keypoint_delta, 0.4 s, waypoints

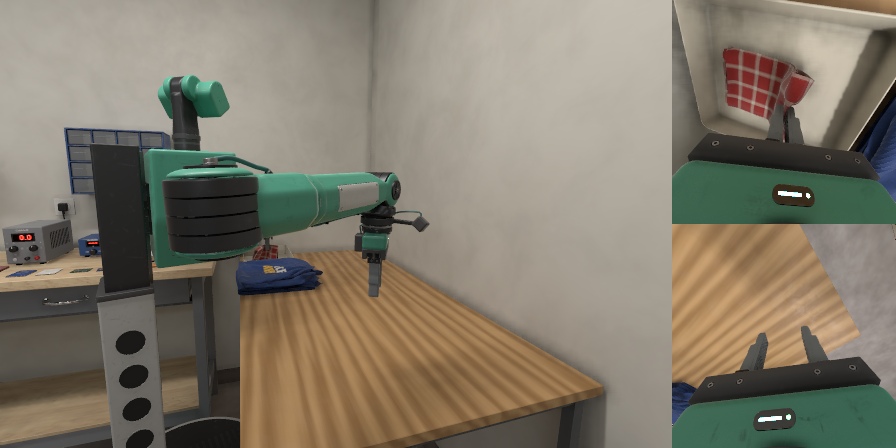R 87 235 655, 0 100 0, -22 0 -98, 50. L -363 379 1641, -8 96 26, 27 27 -92, 4. Base. Camera 477, 0 15 99, 100 -1 0

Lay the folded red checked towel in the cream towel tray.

R500500500500501501500501501 L508533482505503481503505491 B501500500
